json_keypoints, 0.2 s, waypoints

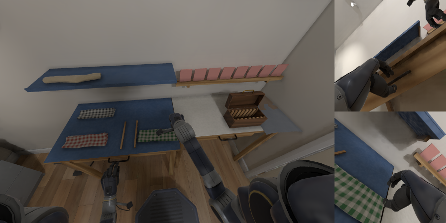R 495 -80 873, 26 1 -97, 97 4 26, 41, tips 15 19 124, 23 74 126, 6 74 125, -10 40 66, -22 39 60. L 329 268 734, 96 0 -28, -28 0 -96, 28, tips 15 -26 125, 24 -68 125, 6 -69 125, -10 -40 66, -21 -39 59. Base. Head -6 49. Camera 109 -7 1443, 66 -7 -75, -10 -100 0
{"right": {"points": [464.8, -80.8, 989.5, 466.2, -81.1, 865.7, 524.7, -78.8, 881.2], "thumb": [15.1, 18.8, 124.3], "index": [23.4, 74.3, 125.6], "middle": [6.0, 74.5, 125.2], "ring": [-9.9, 40.1, 65.6], "little": [-21.6, 38.9, 59.5]}, "left": {"points": [214.3, 267.5, 767.5, 322.7, 267.7, 710.7, 336.2, 267.9, 756.8], "thumb": [14.9, -25.9, 124.6], "index": [23.8, -68.5, 125.5], "middle": [6.4, -69.3, 125.2], "ring": [-9.7, -40.5, 66.1], "little": [-21.0, -39.5, 58.9]}, "base": [0.0, 0.0, 0.000], "head": [-0.099, 0.850]}

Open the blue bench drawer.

{"right": {"points": [464.8, -80.8, 989.5, 465.9, -81.1, 865.7, 524.9, -78.8, 881.3], "thumb": [15.0, 18.7, 124.7], "index": [23.8, 74.6, 125.5], "middle": [6.0, 74.9, 125.0], "ring": [-10.0, 40.8, 65.2], "little": [-21.1, 39.5, 58.9]}, "left": {"points": [228.2, 267.5, 761.4, 338.1, 267.7, 708.7, 349.7, 267.9, 750.6], "thumb": [15.0, -27.4, 124.0], "index": [23.4, -66.5, 125.0], "middle": [6.4, -66.5, 124.7], "ring": [-9.7, -39.5, 66.1], "little": [-21.0, -39.5, 59.9]}, "base": [0.0, -0.1, 0.000], "head": [-0.101, 0.850]}
